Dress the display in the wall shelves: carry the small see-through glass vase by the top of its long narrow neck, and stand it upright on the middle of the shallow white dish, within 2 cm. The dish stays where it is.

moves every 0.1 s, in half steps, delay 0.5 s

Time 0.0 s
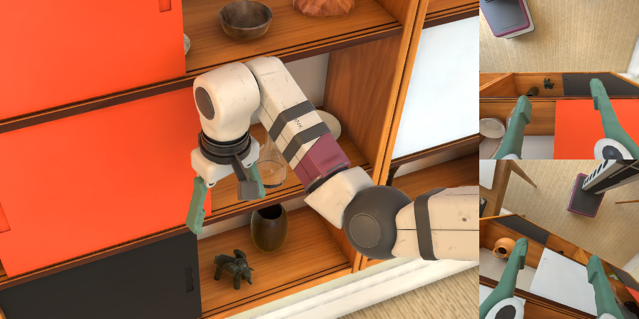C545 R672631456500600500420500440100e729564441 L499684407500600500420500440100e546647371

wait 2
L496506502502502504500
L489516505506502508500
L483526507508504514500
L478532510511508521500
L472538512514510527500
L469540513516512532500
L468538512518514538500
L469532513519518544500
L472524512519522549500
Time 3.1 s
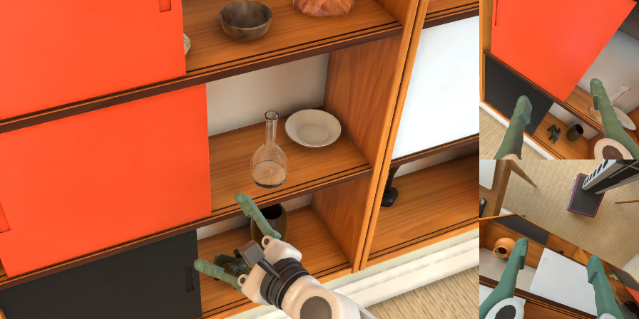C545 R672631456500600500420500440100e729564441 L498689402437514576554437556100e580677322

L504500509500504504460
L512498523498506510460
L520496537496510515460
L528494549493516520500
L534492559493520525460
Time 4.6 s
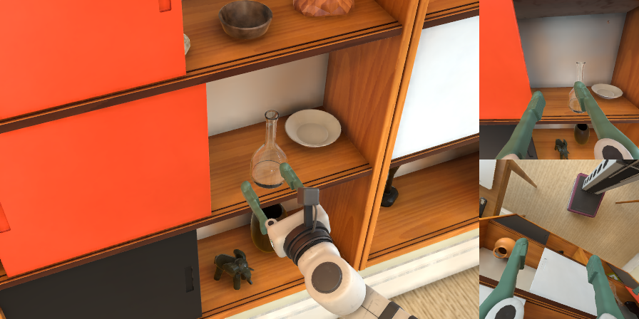C545 R672631456500600500420500440100e729564441 L515686427461501592590481539050e581680337

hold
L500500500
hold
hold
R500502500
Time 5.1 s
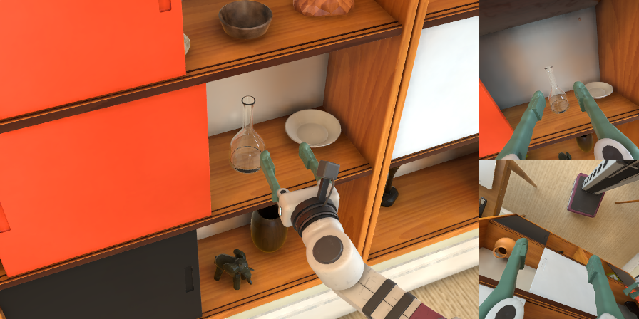C545 R672631456500600500420500440100e729564441 L522684439472500596596499528050e580680344

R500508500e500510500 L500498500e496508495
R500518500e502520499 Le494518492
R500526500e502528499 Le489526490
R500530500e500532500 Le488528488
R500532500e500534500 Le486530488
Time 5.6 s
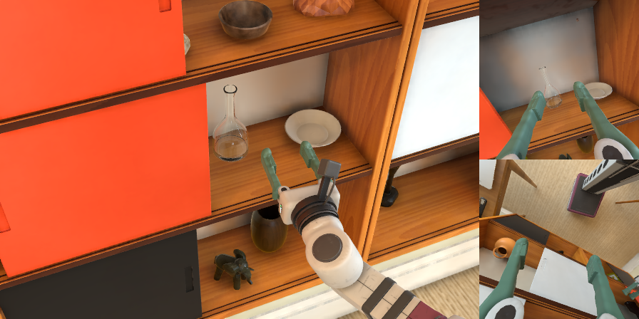C545 R672631456500600500420500440100e729564441 L523684439473499596596500527050e580680345

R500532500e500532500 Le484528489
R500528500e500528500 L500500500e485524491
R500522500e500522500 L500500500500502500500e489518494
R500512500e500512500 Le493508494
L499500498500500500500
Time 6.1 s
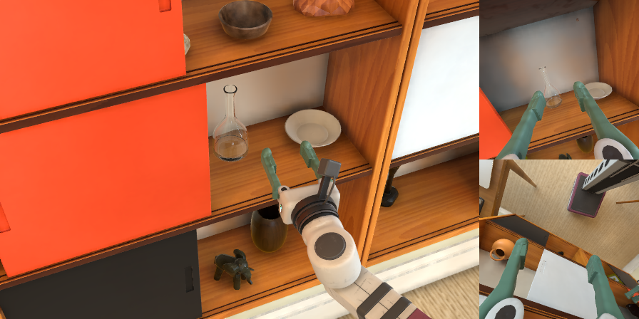C545 R672636456500600500420500440100e729569441 L523684439473500596596500527050e579685343

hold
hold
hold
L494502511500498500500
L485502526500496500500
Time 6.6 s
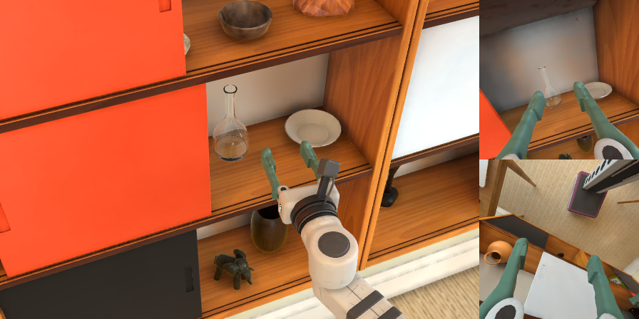C545 R672643456500600500420500440100e729576441 L522684439474500597597500526050e575691341

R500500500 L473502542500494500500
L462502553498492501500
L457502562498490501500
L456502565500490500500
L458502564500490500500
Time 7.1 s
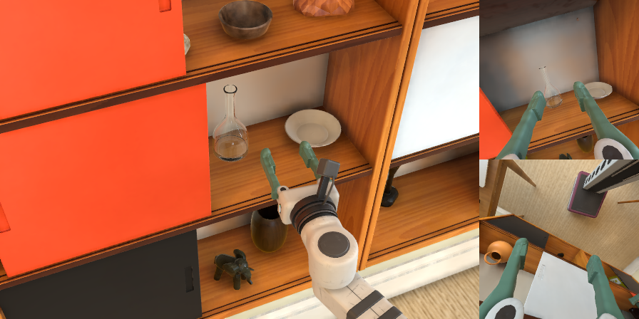C545 R672643456500600500420500440100e729576441 L522684440473500596596500527050e575690342

L458502559498490501500
L466504547498490501500
L476504534
L486502523499496498500
L490500513
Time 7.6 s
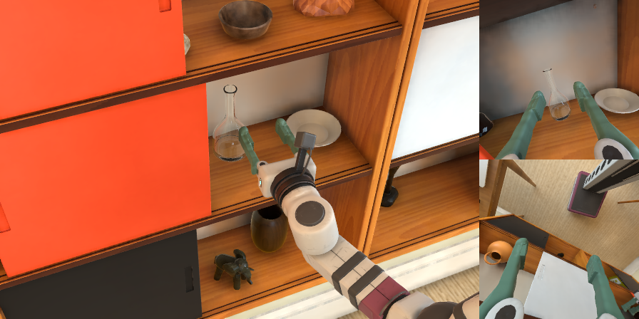C545 R672643456500600500420500440100e729576441 L512685455466500594594500534050e571686359

L493500505500498500500
hold
L498500501
hold
hold
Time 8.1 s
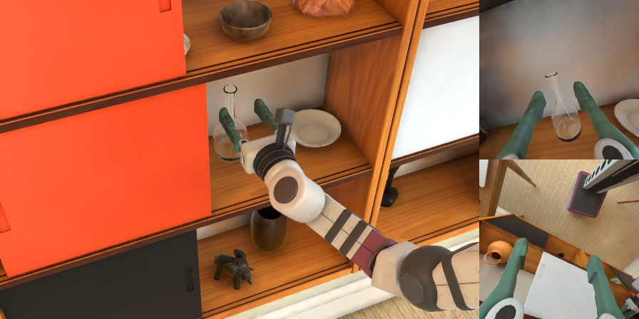C545 R672643456500600500420500440100e729576441 L504685467461500592592500539050e568679374

hold
L493498509500498500482
L487498521
L485498526
L484498524
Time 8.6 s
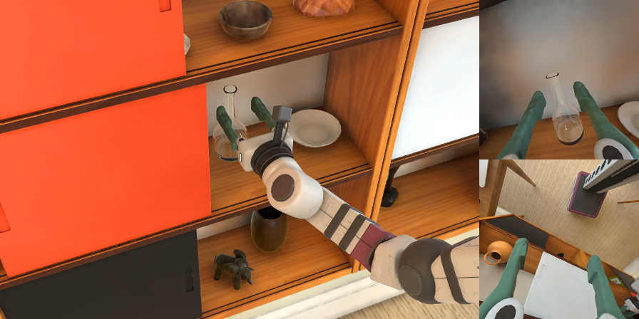C545 R672643456500600500420500440100e729576441 L503685468460500592592500540050e568678376

L488498518
L491498510
hold
hold
L500500500
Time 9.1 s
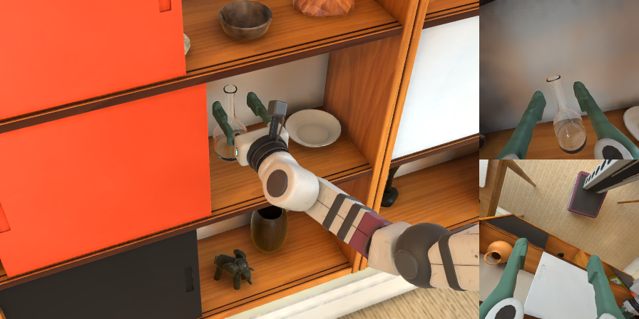C545 R672643456500600500420500440100e729576441 L501685471459500591591500541050e566674381

L500500500500500500481
hold
hold
hold
hold
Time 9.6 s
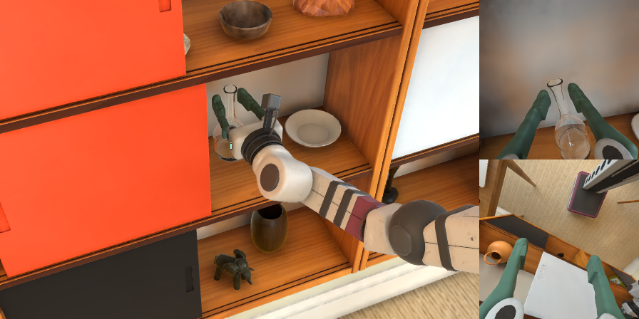C545 R672643456500600500420500440100e729576441 L499685474459500591591500541032e565669385

hold
hold
hold
L500498500500500500496
L500490500
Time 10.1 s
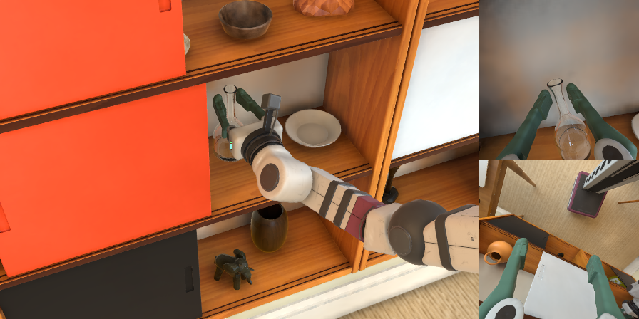C545 R672643456500600500420500440100e729576441 L499685474459500591591500541024e565669385

L500480500
L500470500
L500468500
L499472498
L501478497
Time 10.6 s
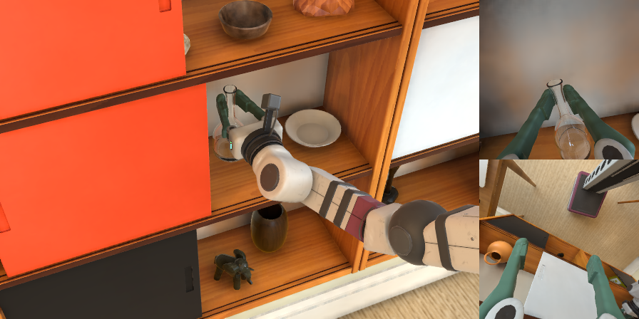C545 R672643456500600500420500440100e729576441 L499685474459500591591500541016e565669385

L502488499
L501494502
L500496500
hold
hold
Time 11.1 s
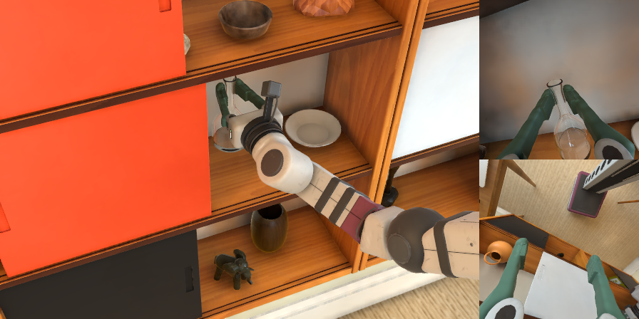C545 R672643456500600500420500440100e729576441 L498678474459500591591500541015e564670383

L514500503500502500500
L532500508500506500500
L551498513500510500500
L564498516500514500500
L573498518500516500500
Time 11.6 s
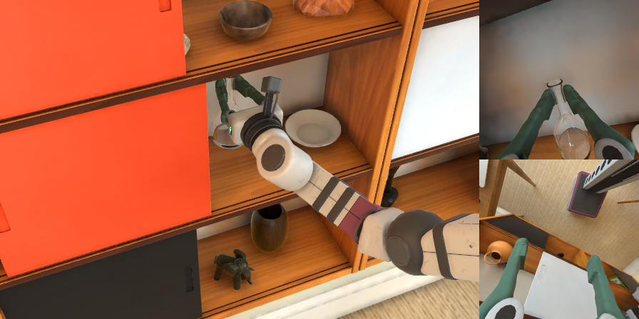C545 R672643456500600500420500440100e729576441 L498676474459500591591500541015e564671382

L580498520500516500500
L580498520500516500500
L580498520503518501500
L580500520501518502500
L575502518500518500500
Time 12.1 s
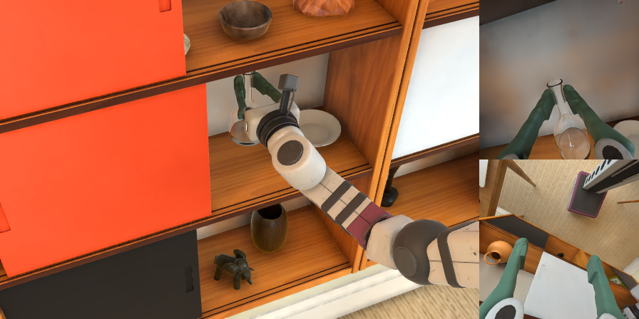C545 R672643456500600500420500440100e729576441 L508677477465500594594500535015e567674380

L556512513500514500500
L534522509
L518524505500502500500
L504522500
L500516500
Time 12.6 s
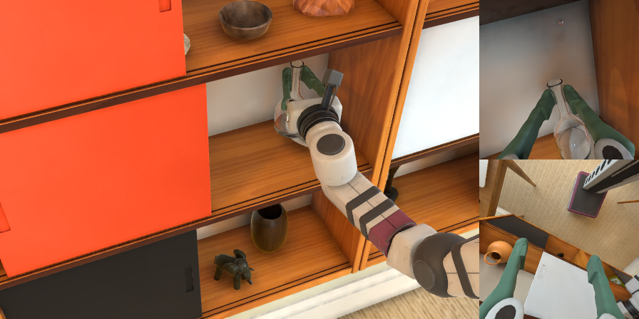C545 R672643456500600500420500440100e729576441 L531677483479500598598500521015e575679379

L500510500
L500504500
hold
hold
hold
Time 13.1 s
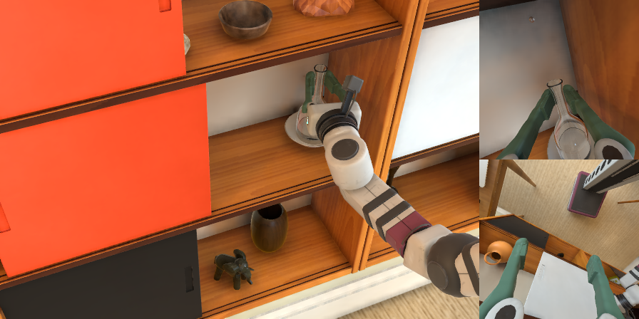C545 R672643456500600500420500440100e729576441 L539682485486500599599500514015e579681380

L499504498500500500517
hold
hold
hold
hold
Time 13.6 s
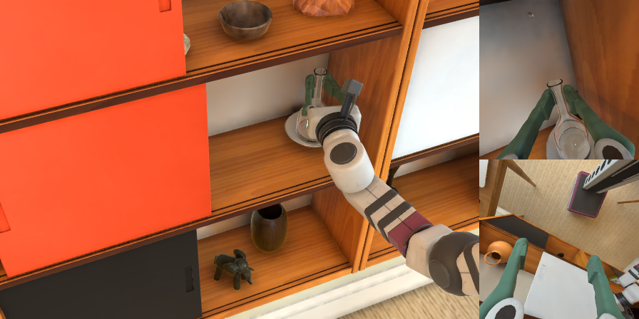C545 R672643456500600500420500440100e729576441 L540683485486500599599500514015e580680381

hold
hold
hold
hold
L503500486
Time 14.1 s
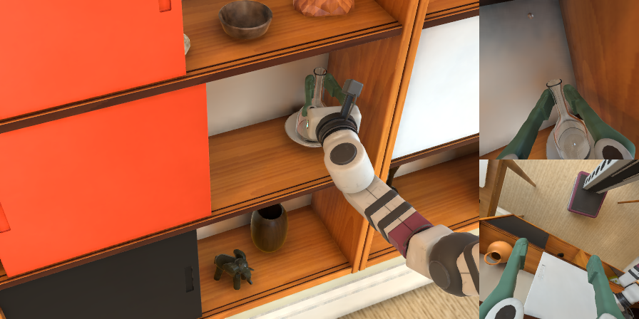C545 R672643456500600500420500440100e729576441 L540683485486500599599500514021e580681381

L504500470
L506498449
L507498431
L511498419
L513498414500502500538
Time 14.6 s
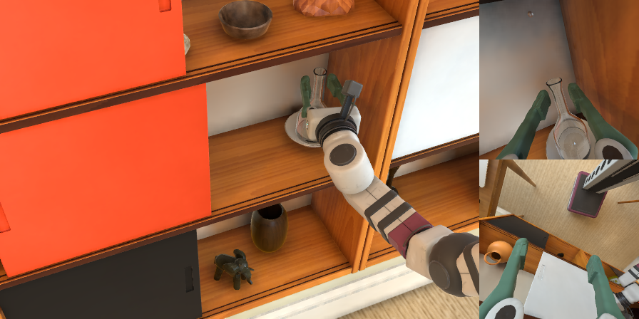C545 R672643456500600500420500440100e729576441 L540683485486500599599500514032e580681381

L513498420
L510498432
L506500449
L505500467
L503498486
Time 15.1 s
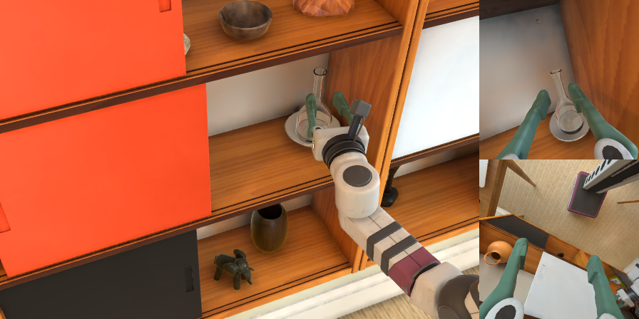C545 R672643456500600500420500440100e729576441 L541683472485500599599500515032e582689366

hold
hold
hold
L500500500
hold
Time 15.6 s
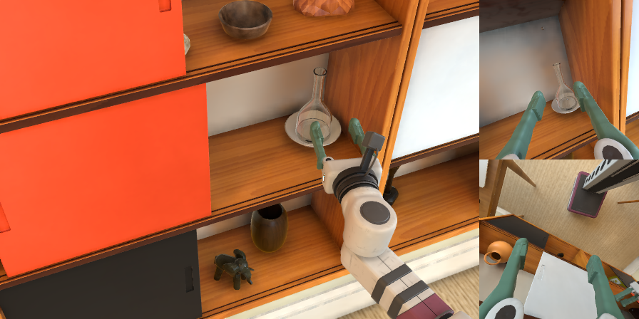C545 R672643456500600500420500440100e729576441 L544683453486501599599500514055e585693351

hold
hold
hold
hold
hold
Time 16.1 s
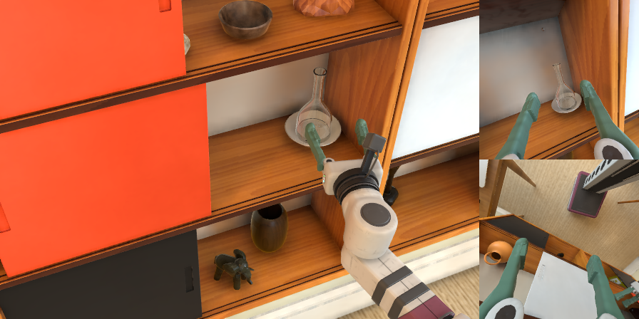C545 R672643456500600500420500440100e729576441 L544683453486500599599500514070e585693350

hold
hold
hold
hold
hold
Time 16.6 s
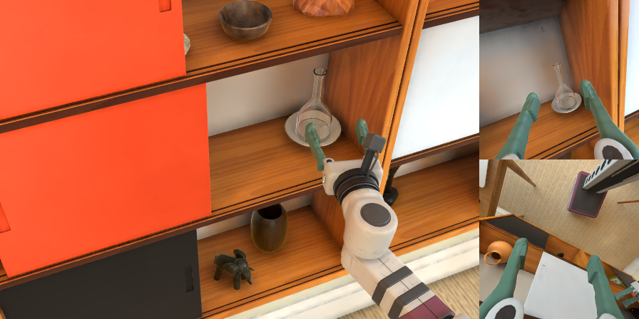C545 R672643456500600500420500440100e729576441 L544683453486500599599500514070e585693350

hold
hold
hold
hold
hold
